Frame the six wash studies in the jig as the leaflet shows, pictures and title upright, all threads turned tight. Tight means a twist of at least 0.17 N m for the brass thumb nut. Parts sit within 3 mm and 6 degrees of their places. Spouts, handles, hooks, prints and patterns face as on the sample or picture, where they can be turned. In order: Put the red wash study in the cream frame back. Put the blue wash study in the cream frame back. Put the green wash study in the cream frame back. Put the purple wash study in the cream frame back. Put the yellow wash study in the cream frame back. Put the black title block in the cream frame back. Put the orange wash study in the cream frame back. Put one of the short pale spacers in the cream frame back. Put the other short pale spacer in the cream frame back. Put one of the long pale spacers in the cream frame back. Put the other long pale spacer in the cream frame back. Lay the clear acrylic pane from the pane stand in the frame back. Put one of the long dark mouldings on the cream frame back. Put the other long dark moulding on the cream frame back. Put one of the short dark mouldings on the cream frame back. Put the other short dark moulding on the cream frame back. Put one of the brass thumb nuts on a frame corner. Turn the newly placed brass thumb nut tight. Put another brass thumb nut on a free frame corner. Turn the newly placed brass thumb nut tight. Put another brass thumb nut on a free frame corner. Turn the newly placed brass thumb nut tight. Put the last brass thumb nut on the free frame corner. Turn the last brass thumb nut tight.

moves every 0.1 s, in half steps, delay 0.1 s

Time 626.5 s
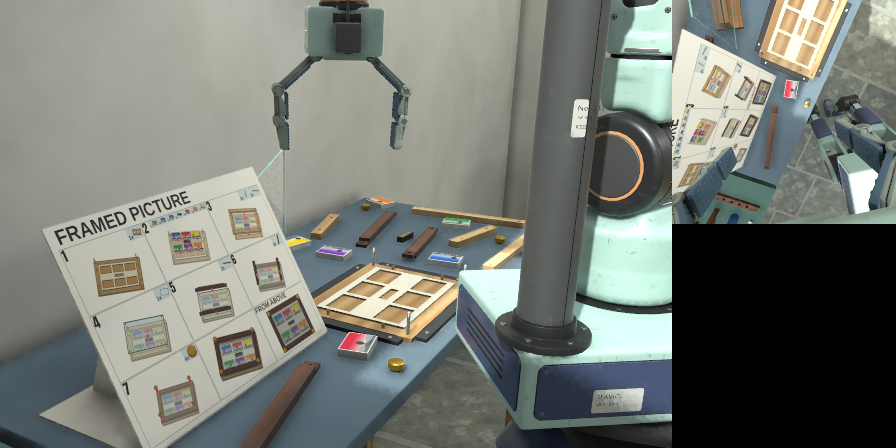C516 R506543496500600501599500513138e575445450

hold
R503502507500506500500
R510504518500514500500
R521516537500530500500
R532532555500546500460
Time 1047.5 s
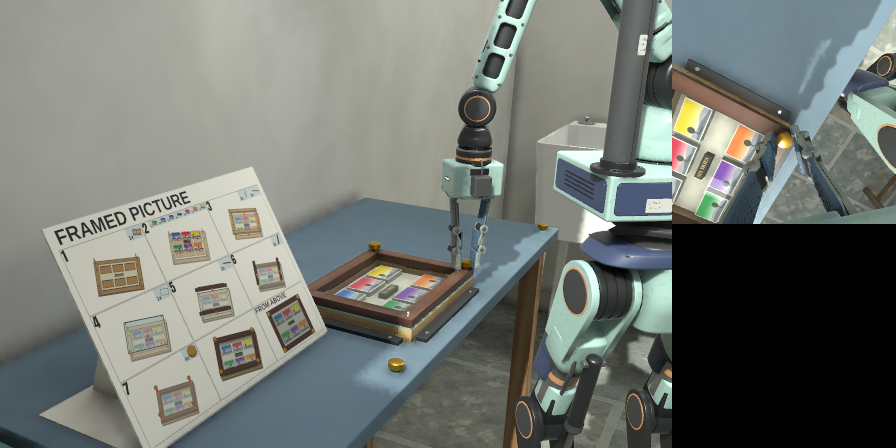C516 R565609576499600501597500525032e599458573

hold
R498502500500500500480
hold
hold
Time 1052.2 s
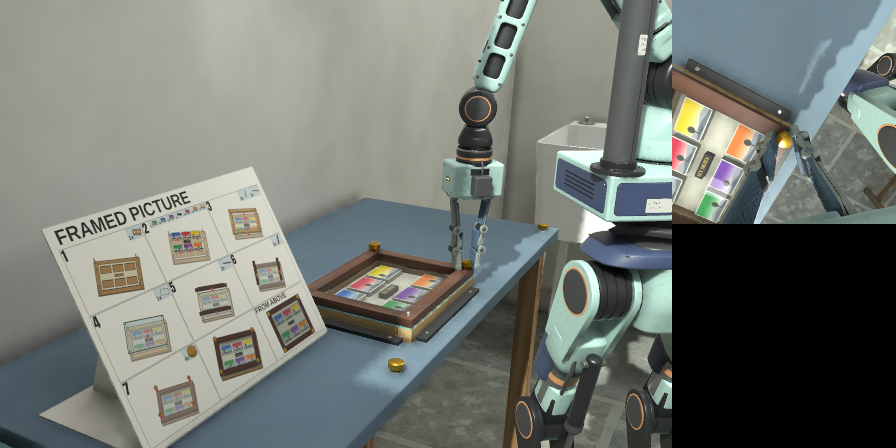C516 R565609576499600501597501525022e599458573

hold
hold
R500502500500500500479
hold
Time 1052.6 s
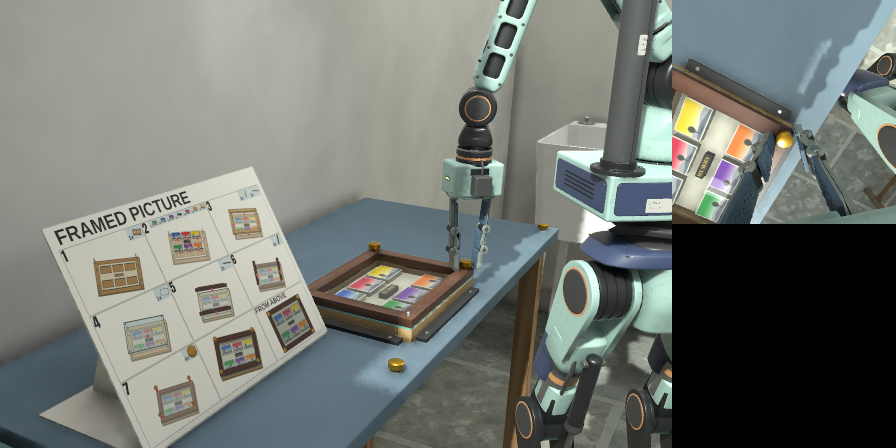C516 R565609576499600501597501525032e599458573

hold
hold
hold
hold
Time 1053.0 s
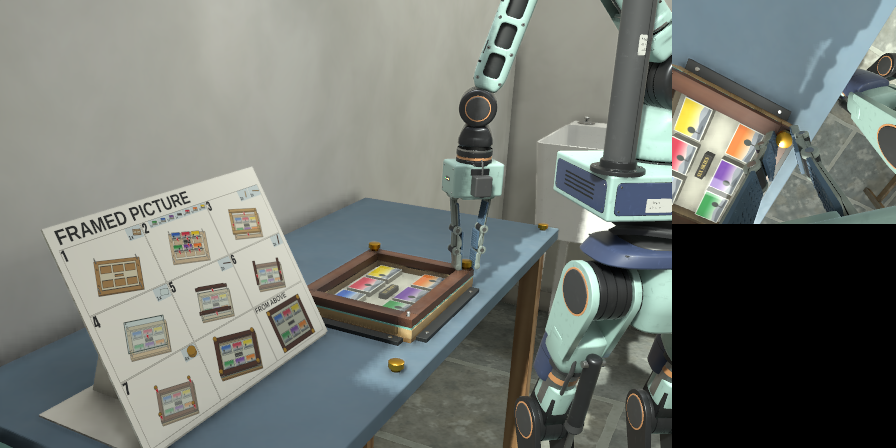C516 R565609576499600500597501525022e599458573

hold
hold
R500500500500500500510
hold
hold
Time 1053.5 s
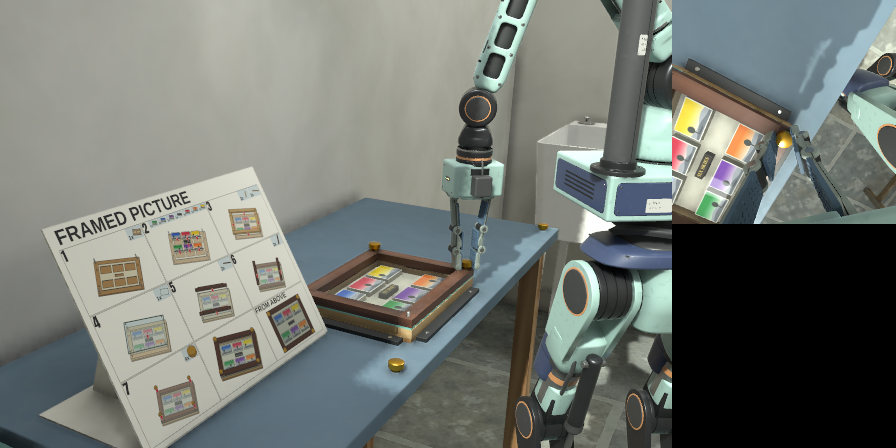C516 R565609576499600500597501525029e599458573

R500502500
R500502500500500500479
hold
hold
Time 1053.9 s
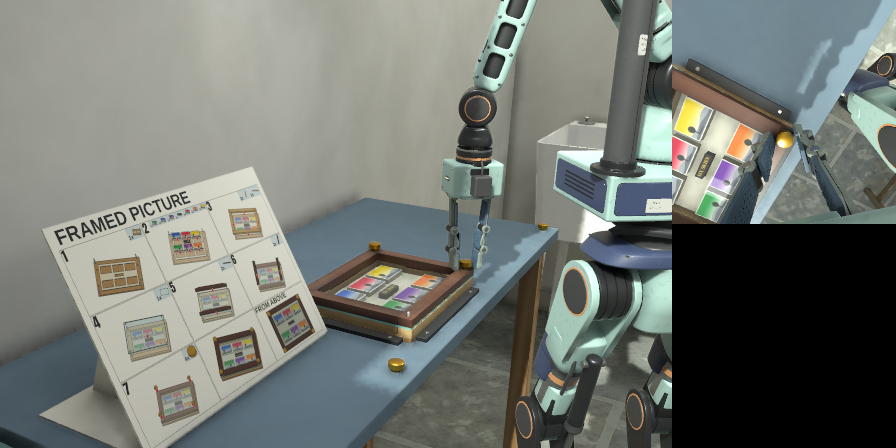C516 R565609576499600500597501525027e599458573

hold
hold
hold
hold
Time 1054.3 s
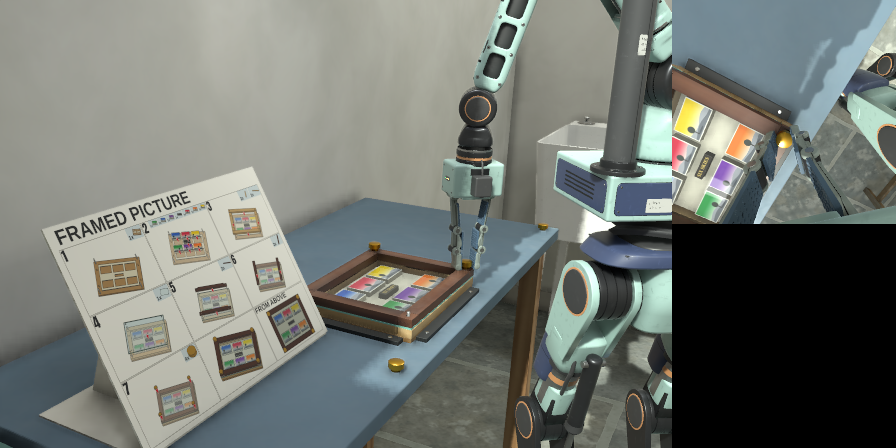C516 R565609576499600501597501525022e599458573

hold
R500500500500500500510
hold
hold
hold
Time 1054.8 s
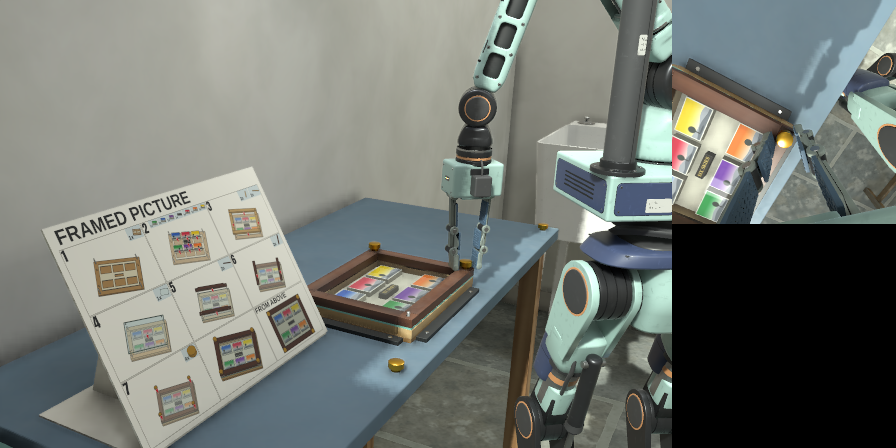C516 R564609576499600500597501525032e599458573

R500502500500500500479
hold
hold
hold
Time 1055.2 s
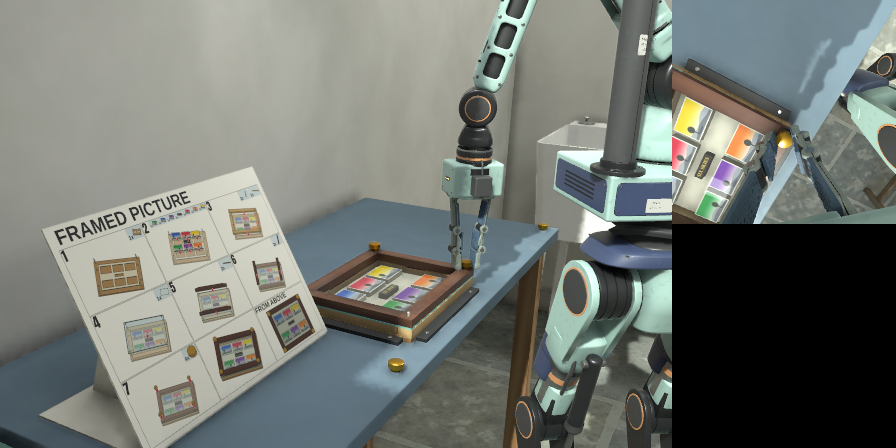C516 R565609576499600500597501525023e598458573

hold
hold
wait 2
R500500500500500500510
hold
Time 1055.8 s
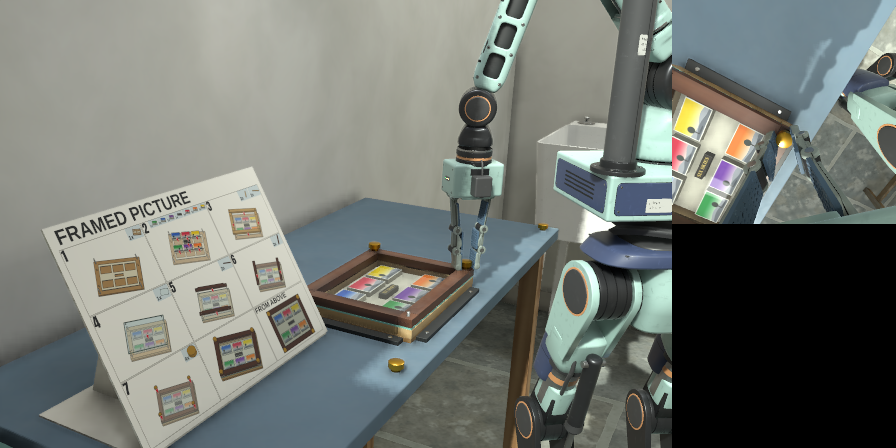C516 R565609576499600500597501525023e599458573

hold
hold
R500502500500500500479
hold
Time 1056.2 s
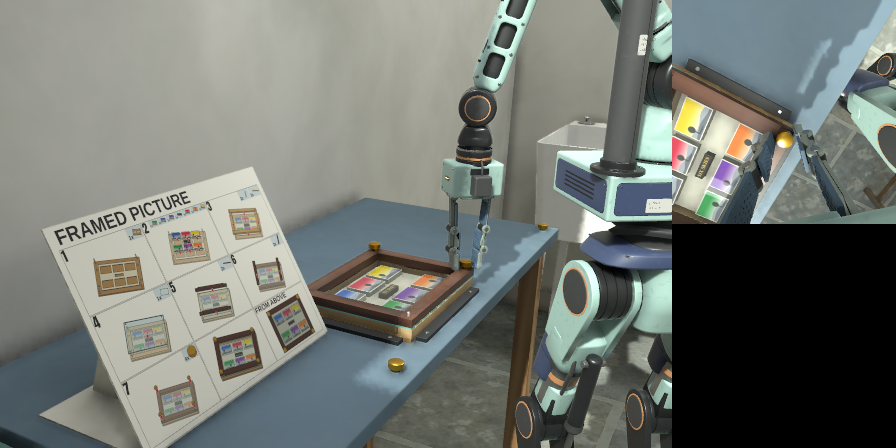C516 R565609576499600500597501525032e599458573

hold
hold
hold
hold
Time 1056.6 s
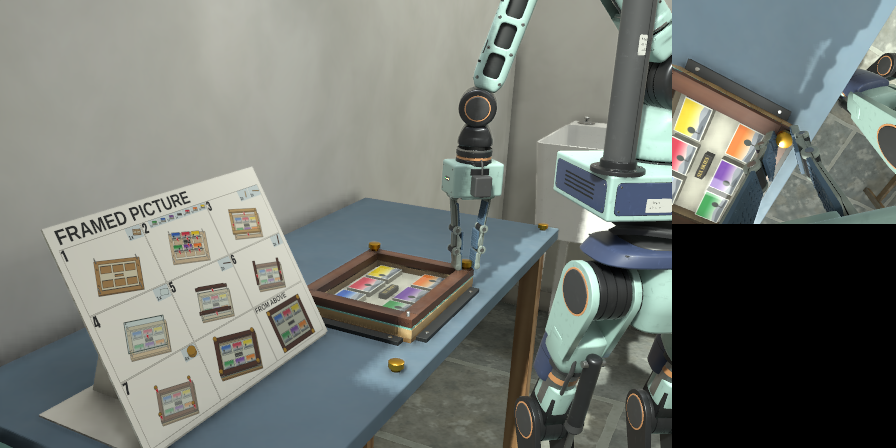C516 R565609576499600500597501524022e598458573

hold
hold
R500500500500500500510
hold
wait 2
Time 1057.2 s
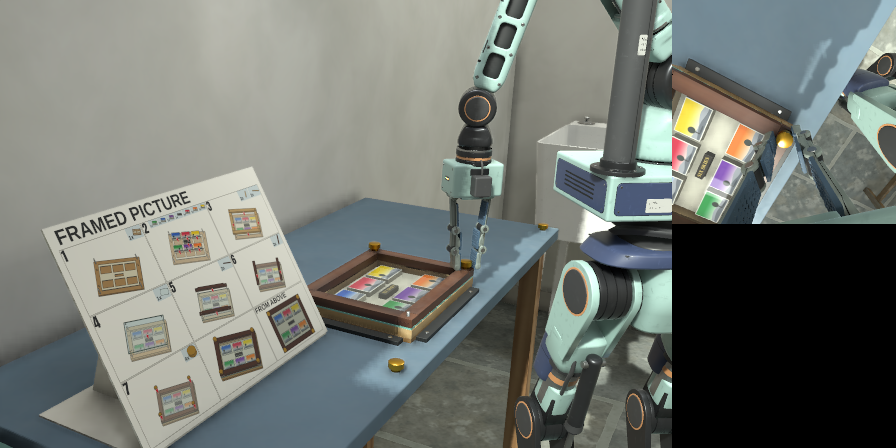C516 R564609576499600500597501524032e599458573

R500502500500500500479
hold
hold
hold
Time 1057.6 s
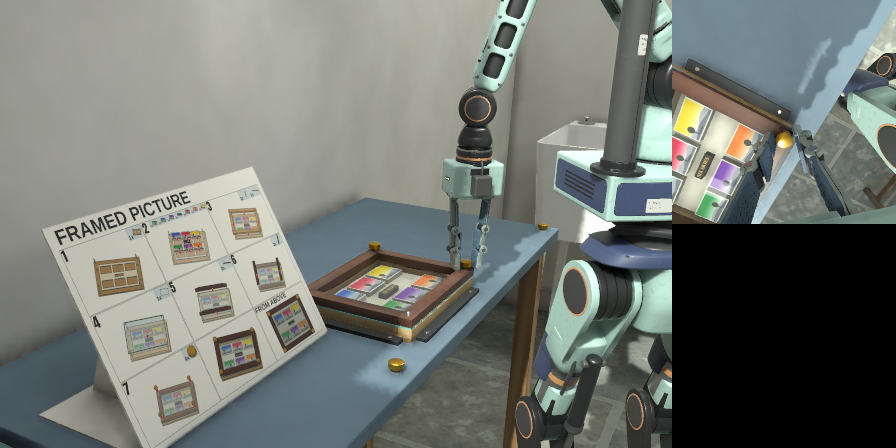C516 R565609576499600500597501524023e598458573

hold
hold
hold
hold
R500500500500500500510
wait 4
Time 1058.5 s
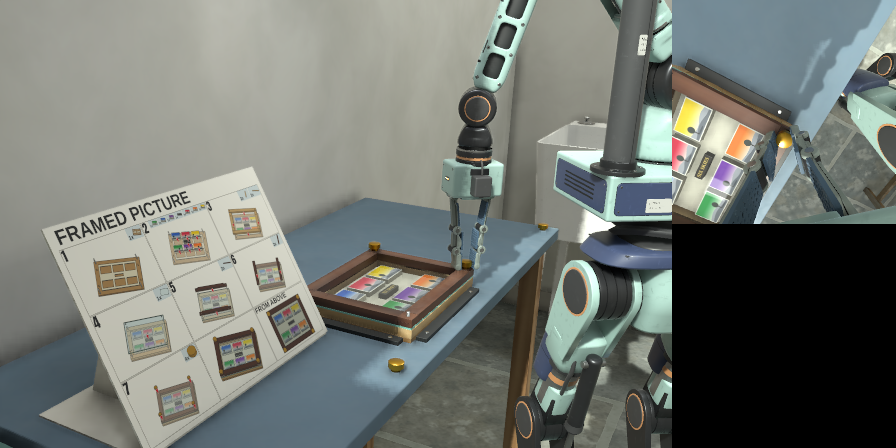C516 R565609576499600500597501524022e598458573

hold
hold
hold
R500502500500500500479
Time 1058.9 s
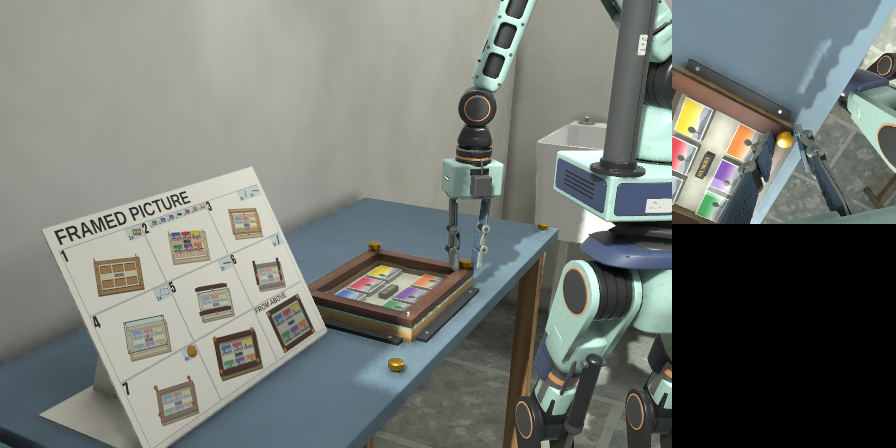C516 R564609576499600500597501524032e599458573

hold
hold
hold
hold
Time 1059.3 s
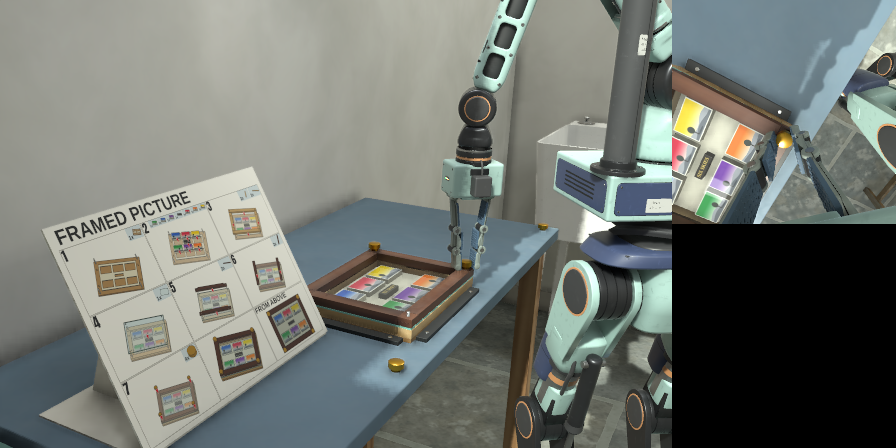C516 R565609576499600500597501524023e598458573

hold
hold
hold
R500500500500498500510
hold
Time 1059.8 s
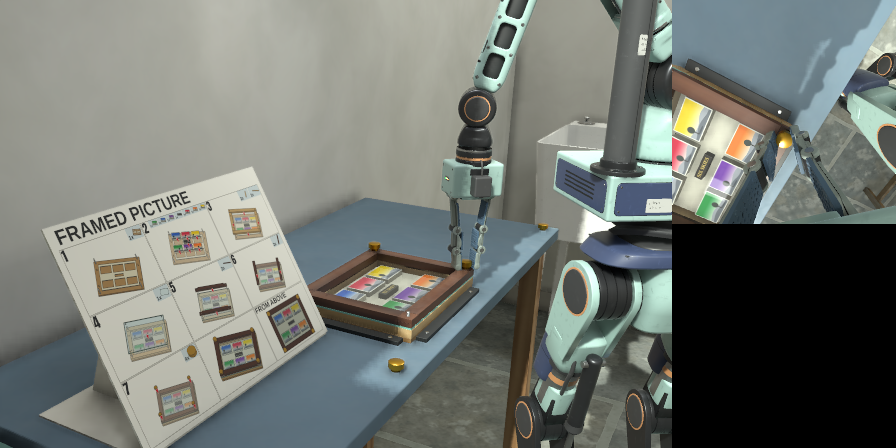C516 R565609576499600500597501525023e598458573

hold
hold
R500502500500500500479
hold
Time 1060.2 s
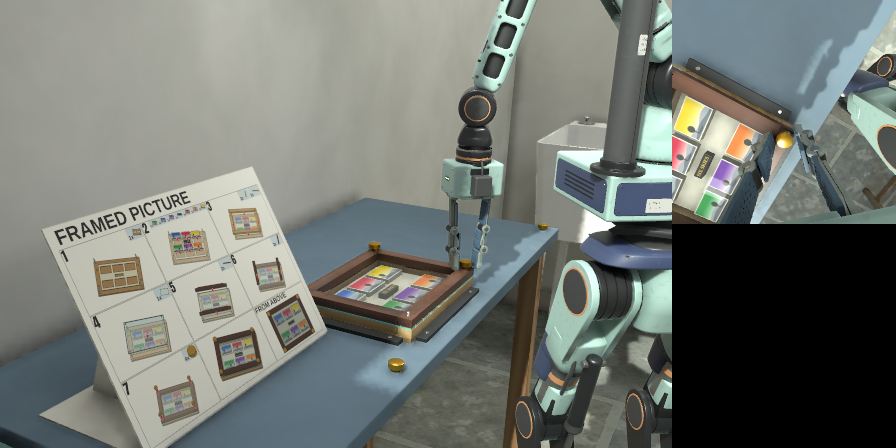C516 R565609576499600500597501525032e598458573

hold
hold
hold
hold
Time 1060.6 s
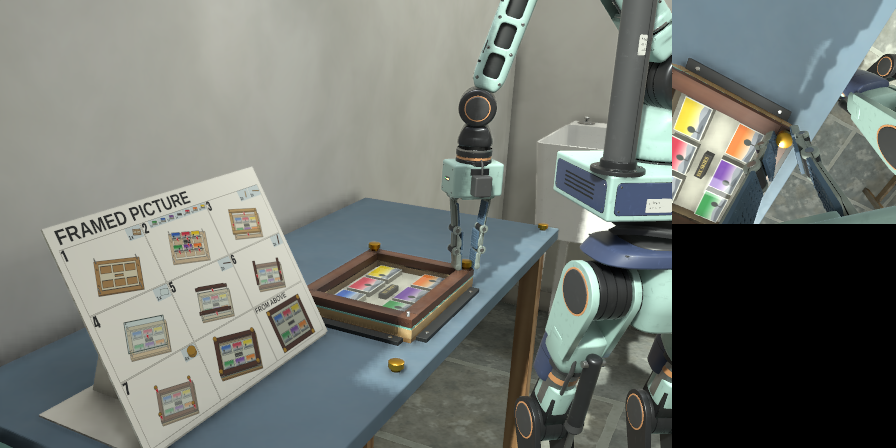C516 R565609576499600500597501525022e598458573

hold
hold
R500500500500500500510
R500500500500500500509
hold
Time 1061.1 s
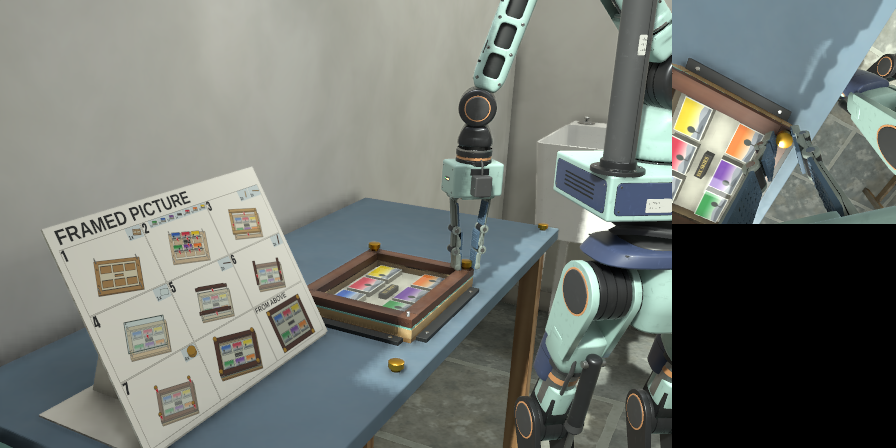C516 R564609576499600500597501525032e599458573

hold
R500502500500500500480
hold
hold
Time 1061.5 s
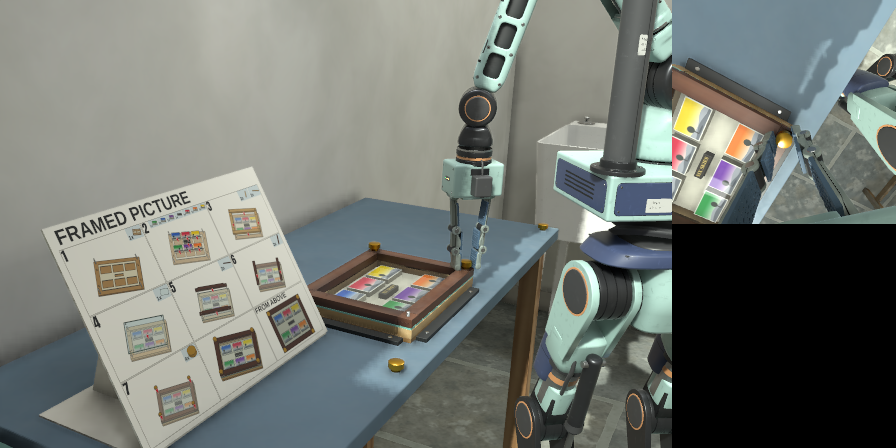C516 R565609576499600500597501525023e598458573

hold
hold
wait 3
R500500500500500500510
hold
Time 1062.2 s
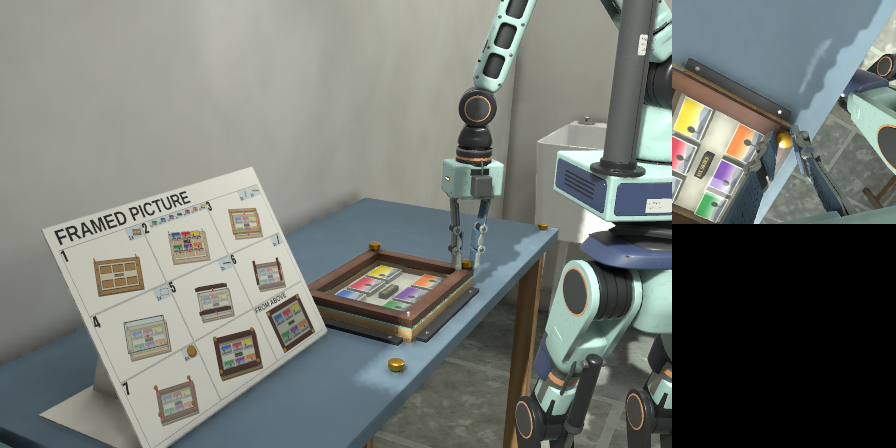C516 R565609576499600500597501525022e598458573

hold
hold
R500502500500500500479
hold
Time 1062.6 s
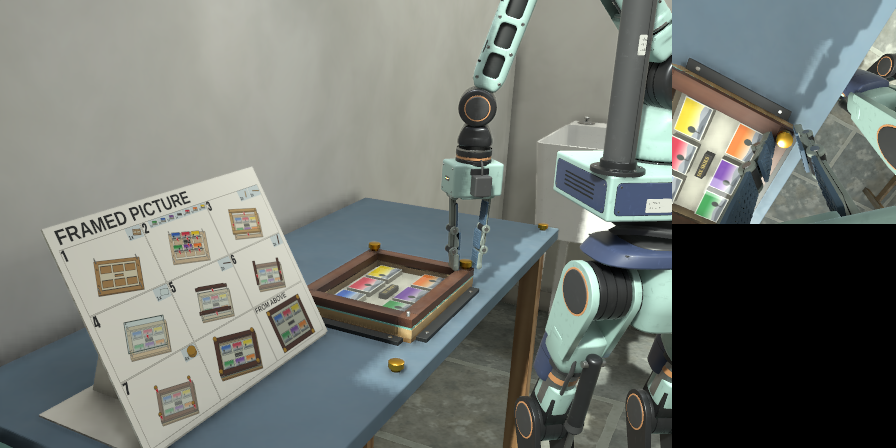C516 R565609576499600500597501525032e598458573

hold
hold
hold
hold
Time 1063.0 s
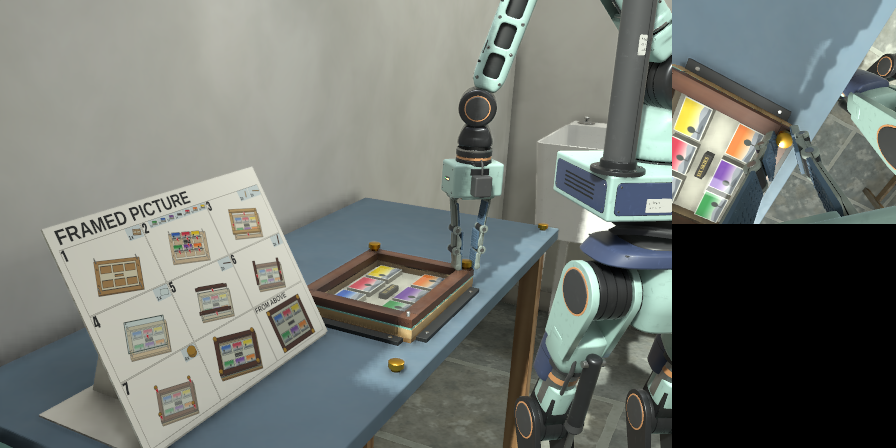C516 R565609576499600500597501525022e598458573

hold
hold
R500500500500500500510
hold
hold
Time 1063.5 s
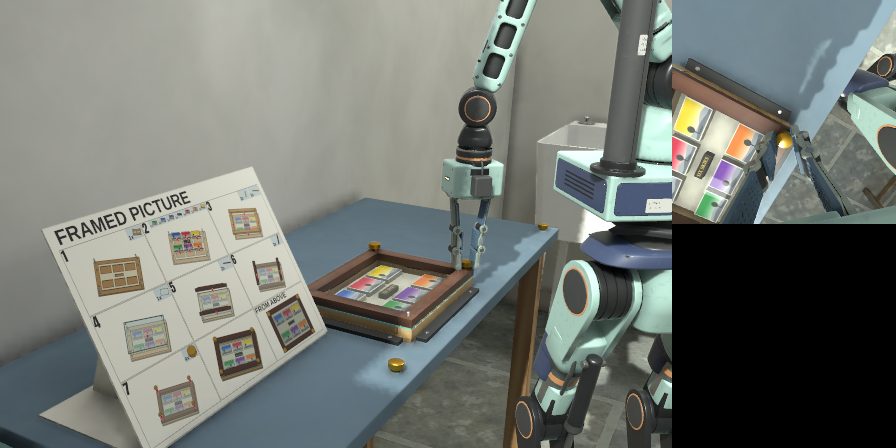C516 R565609576499600500597501525029e599458573

hold
R500502500500500500479
hold
hold
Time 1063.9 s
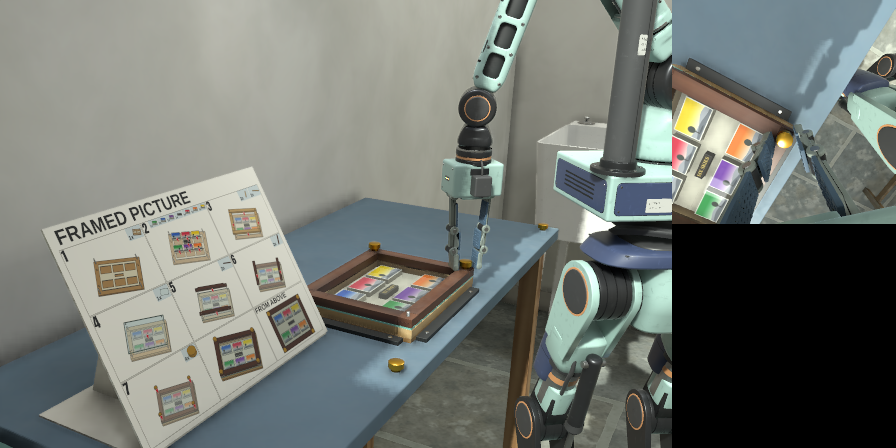C516 R565609576499600500597501525027e598458573

hold
hold
hold
hold
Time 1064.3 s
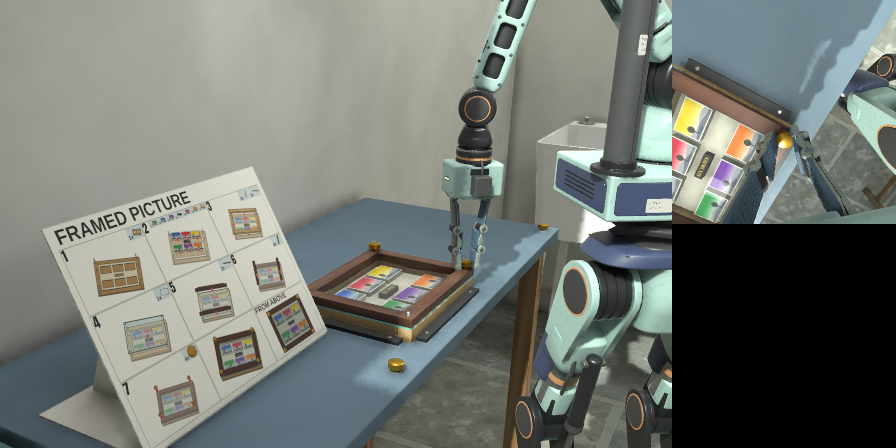C516 R565609576499600500597501525022e598458573

hold
R500500500500500500510
hold
hold
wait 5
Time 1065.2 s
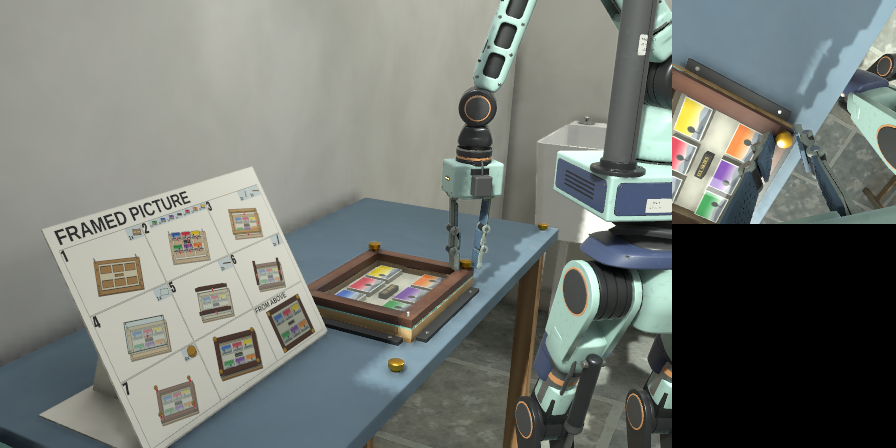C516 R565609576499600500597501525032e599458573

R500502500500500500490
R500502500500500500490
R498502500500500500490
R500500500500500500490
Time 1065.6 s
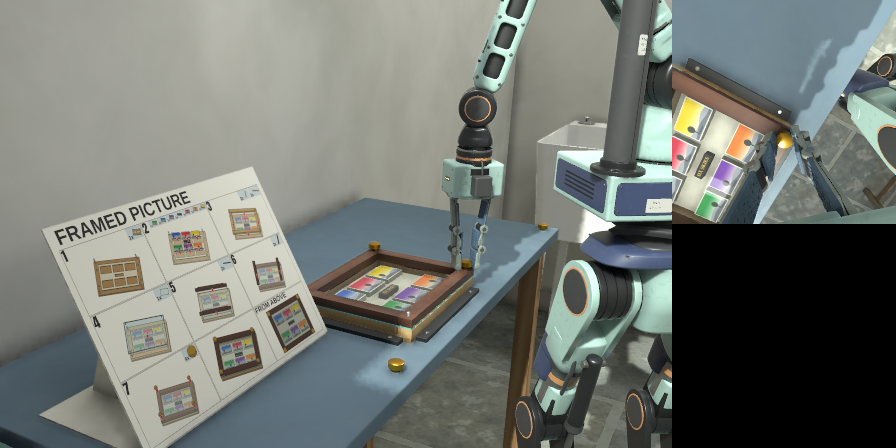C516 R565609576499600500597501525023e598458573

R500500500500500500490
hold
hold
hold
R500500500500500500510
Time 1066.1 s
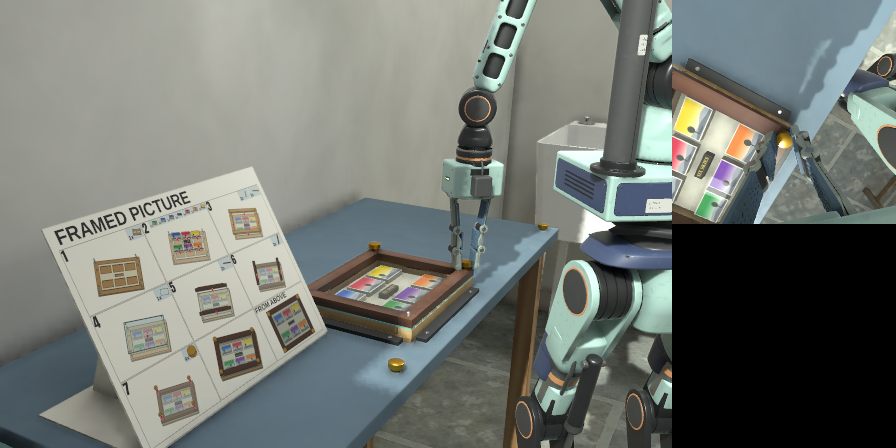C516 R565609576499600500597501525022e598458573

R500500500500500500509
hold
hold
R500502500500500500479
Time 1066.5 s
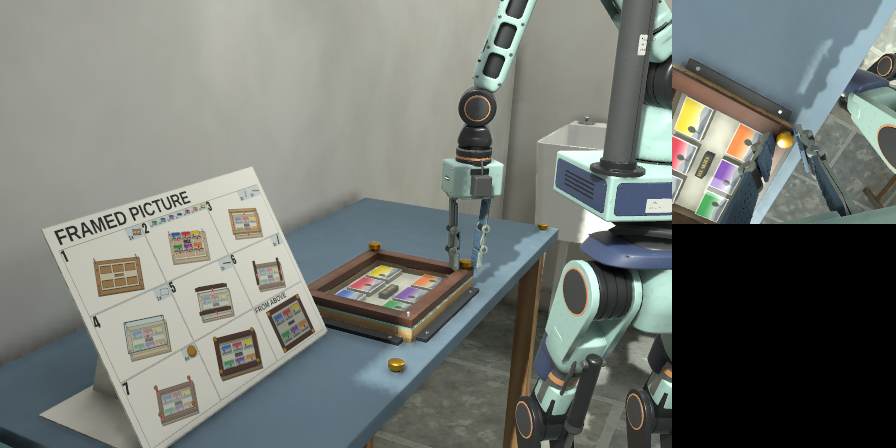C516 R565609576499600500597501525032e599458573

hold
hold
hold
hold
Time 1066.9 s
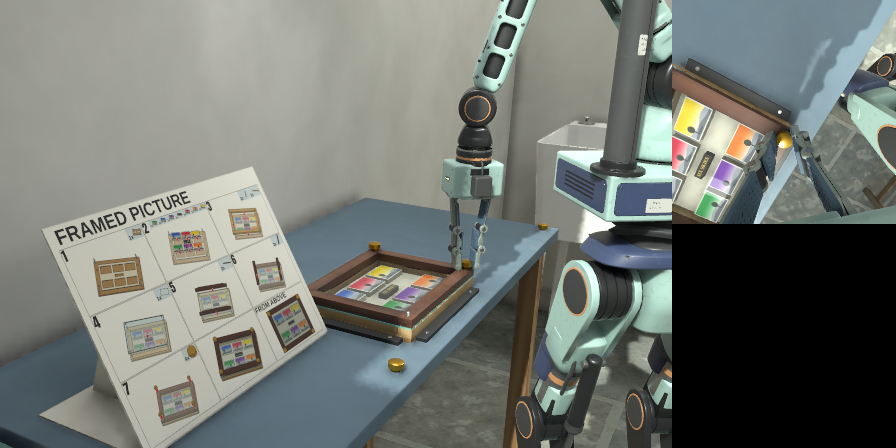C516 R565609576499600500597501525022e598458573

hold
hold
hold
R500500500500500500510
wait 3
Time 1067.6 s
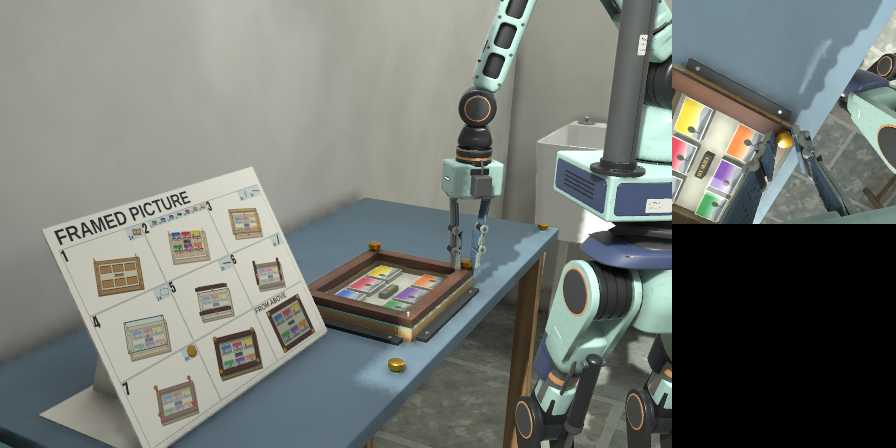C516 R564609576499600500597501525032e599458573

R500502500500500500479
hold
hold
hold
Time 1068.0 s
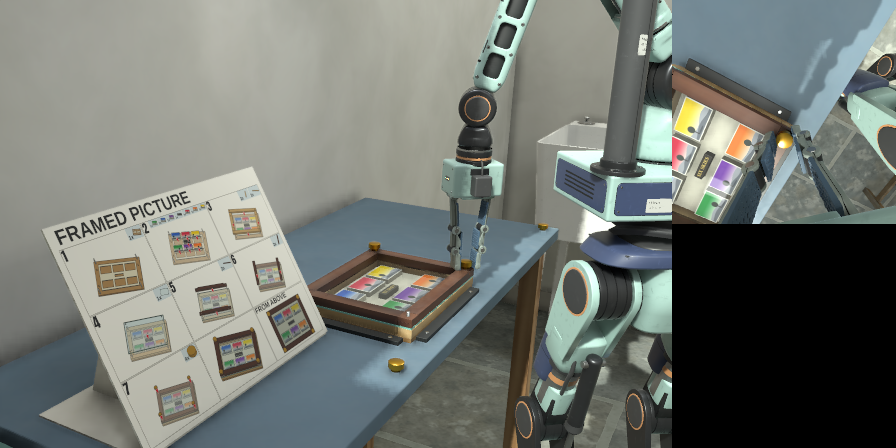C516 R565609576499600500597501525023e598458573

hold
hold
hold
hold
R500500500500500500510
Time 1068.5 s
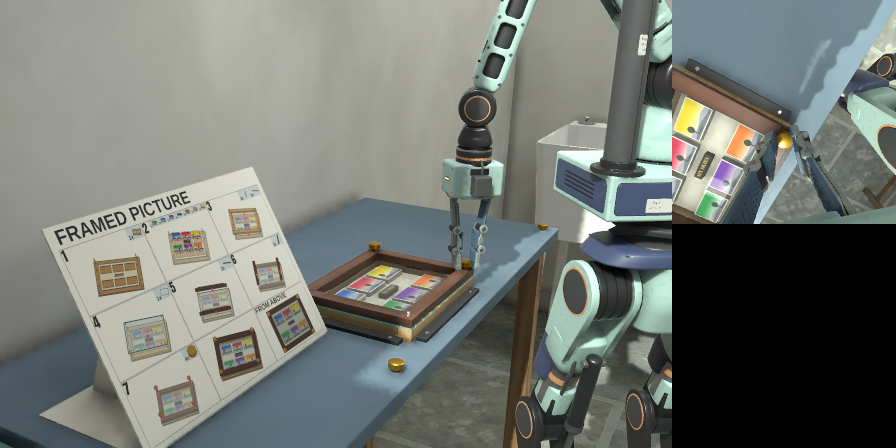C516 R565609576499600500597501525022e598458573

hold
hold
hold
R500502500500500500479
hold
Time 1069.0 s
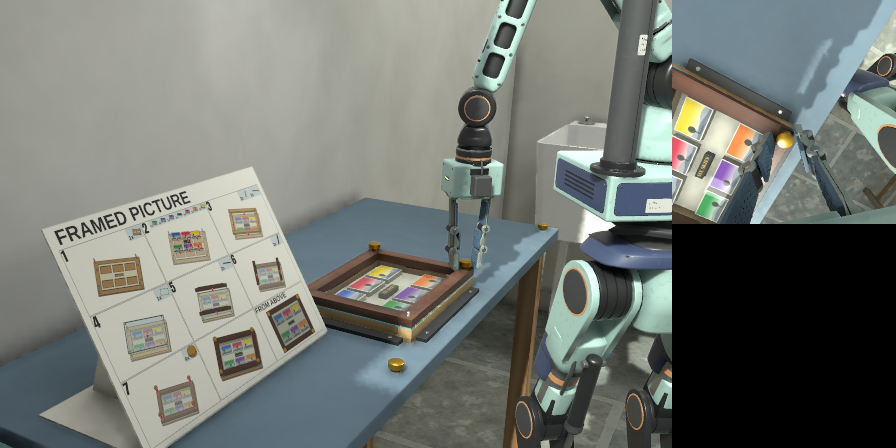C516 R564609576499600500597501525032e598458573

hold
hold
hold
hold
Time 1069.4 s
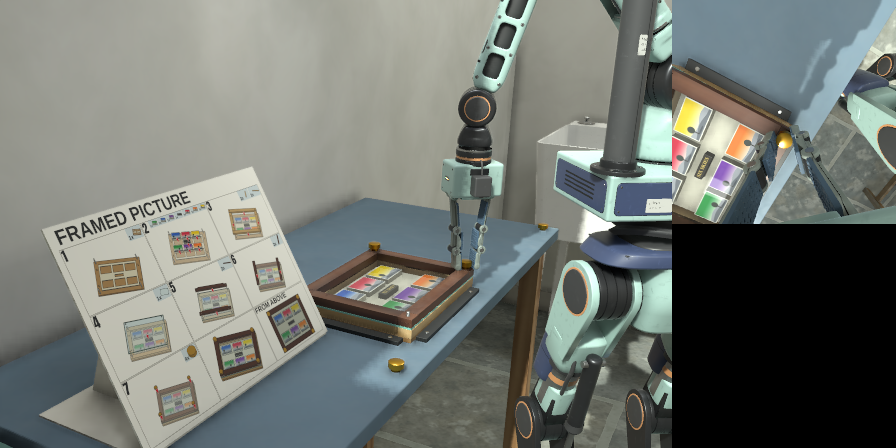C516 R565609576499600500597501525022e598458573

hold
hold
R500500500500500500510
hold
hold
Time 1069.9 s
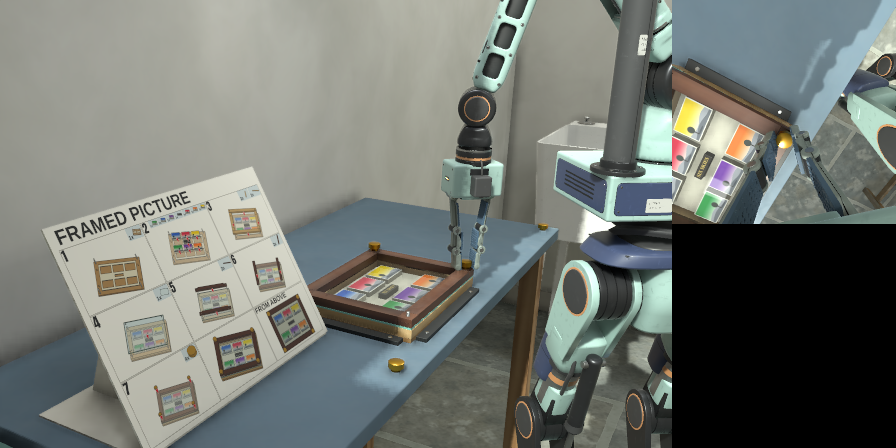C516 R565609576499600500597500525030e598458573

hold
R500502500500500500479
hold
hold
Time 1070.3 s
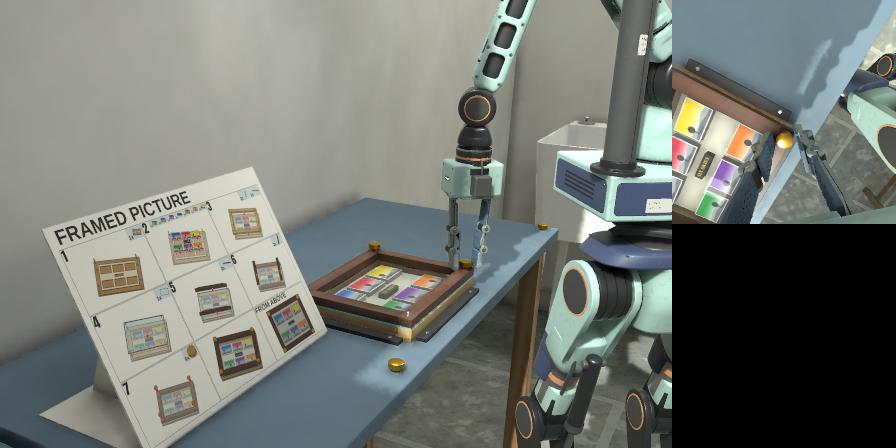C516 R565609576499600500597501525025e598458573

hold
hold
hold
hold
